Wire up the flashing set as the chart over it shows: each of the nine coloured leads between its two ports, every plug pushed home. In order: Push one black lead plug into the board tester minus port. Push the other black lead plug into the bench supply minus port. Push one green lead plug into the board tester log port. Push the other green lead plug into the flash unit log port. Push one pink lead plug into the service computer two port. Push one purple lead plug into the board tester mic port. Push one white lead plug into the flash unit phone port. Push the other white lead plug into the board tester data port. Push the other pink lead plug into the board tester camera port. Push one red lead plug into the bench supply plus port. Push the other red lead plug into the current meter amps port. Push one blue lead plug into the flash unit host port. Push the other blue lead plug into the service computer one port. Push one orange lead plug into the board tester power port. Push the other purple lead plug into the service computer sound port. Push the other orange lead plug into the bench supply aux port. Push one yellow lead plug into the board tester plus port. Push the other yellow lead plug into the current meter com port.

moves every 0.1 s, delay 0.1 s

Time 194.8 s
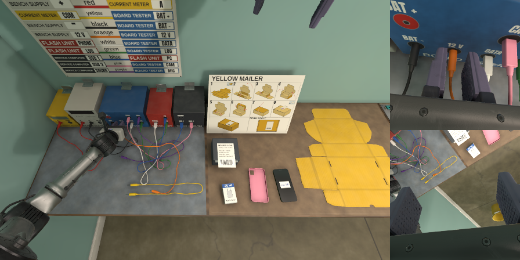C561 R546546339500600500590500457094e559517260 L410687361499553585600500500022e380639251

L497454481500486499500e496500481
L497452480500483500500e502504484
L498457482500481501500
L499468482500480500500
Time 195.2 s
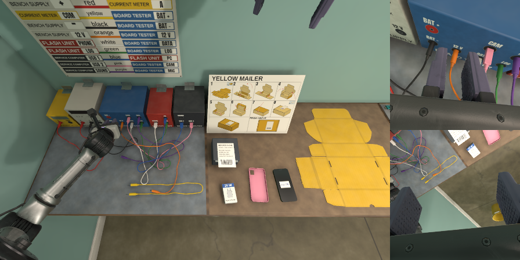C561 R546546339500600500590500457094e559517260 L409666353480553582597500524022e379639243

L501480482500480500519
L502490481500480500500
L504498482500479500500
L505504481500479500500
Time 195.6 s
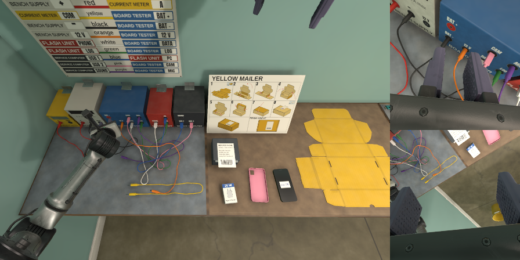C561 R546546339500600500590500457094e559517260 L409661346460553575588500547031e386644241

L506509481500480501500
L506512480500480501500
L507515481500480500500
L507518481500480500500e536515495
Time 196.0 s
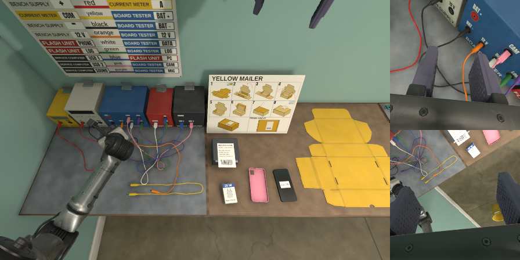C561 R546546339500600500590500457094e559517260 L412665337440553560570500571041e399652239

L507521481500480500500
L507526480500480500500
L507533482500481500500
L506542483499483500500
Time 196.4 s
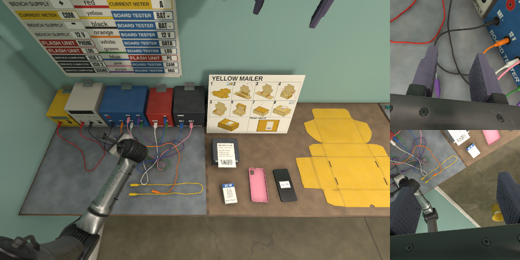C561 R546546339500600500590500457094e559517260 L414674329425553540547500588041e413657237

L505541486499486500500
L503531490500490500500
L501517495500494500500
L501507499
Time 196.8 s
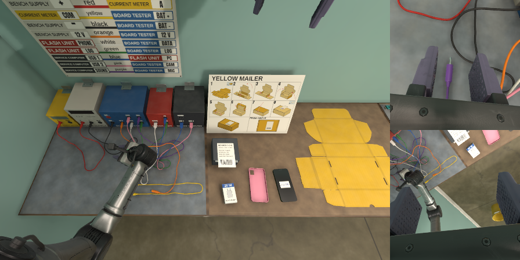C561 R546546339500600500590500457094e559517260 L416689324419553526530500595041e423659236

hold
L500500500
hold
L499503500500500500481
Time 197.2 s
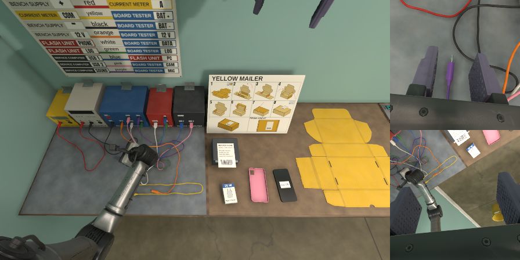C561 R546546339500600500590500457094e559517260 L416690324419553525529500596041e424659237

L499509501
L500514501
L500518500
L500517500501501500500
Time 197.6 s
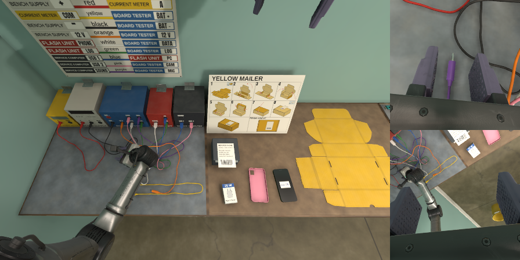C561 R546546339500600500590500457094e559517260 L416694324419553524529500596037e425659237

L500514500
L500509499
hold
L501501500
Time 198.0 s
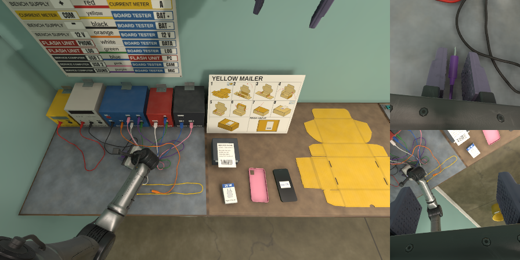C561 R546546339500600500590500457094e559517260 L416700324419553526530500595022e425659237

L500500500500500500478
L500500500
hold
hold
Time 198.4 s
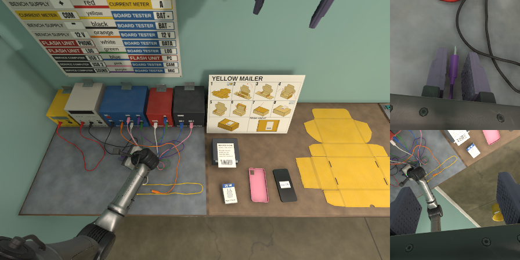C561 R546546339500600500590500457094e559517260 L416700324419553526530500595018e425659237

hold
hold
hold
hold
L501492501
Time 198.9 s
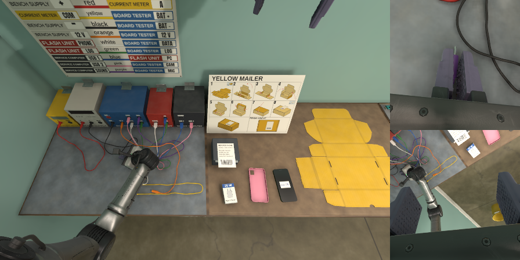C561 R546546339500600500590500457094e559517260 L416700324419553526530500595009e425659237

L502483502500501500500
L509471504500506500500
L517463508500511500500
L525461511500515500500
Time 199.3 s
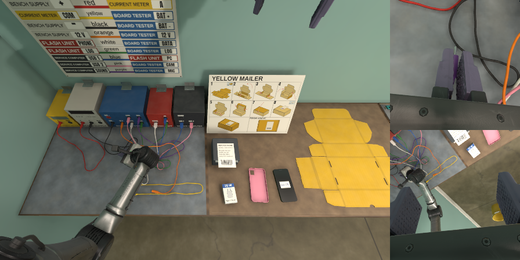C561 R546546339500600500590500457094e559517260 L419691325421553530536500593009e424659237

L529464513500517500500
L532471514500518500500
L533478514500518500500
L534484515500519501500
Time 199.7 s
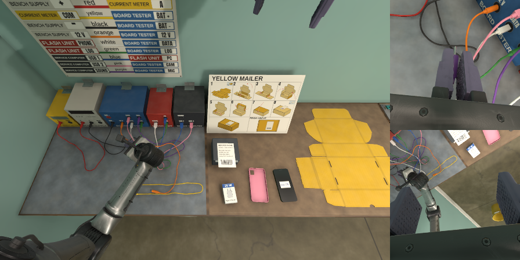C561 R546546339500600500590500457094e559517260 L431677331431553549557500582009e422659238

L535490515500519500500
L536495514500519500500
L537497514500519500500
L537498514500518499500
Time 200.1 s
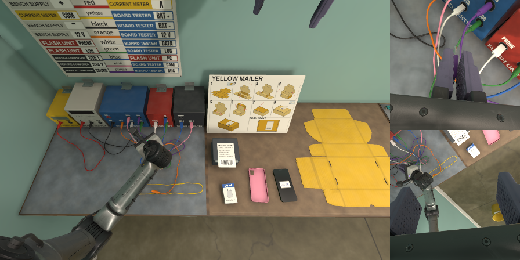C561 R546546339500600500590500457094e559517260 L446673337446553566577501563009e421659242

L537498515500518499500
L537498515500519500500
L537498514500519500500
L538498513500519499500
